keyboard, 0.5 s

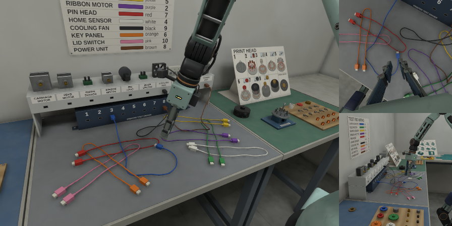R 13 371 550, -26 96 8, 30 0 95, 25. Base. Camera 1263, 3 49 87, 100 -6 0

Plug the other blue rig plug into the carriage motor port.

> a10 f42 w12 i4 e10 j9
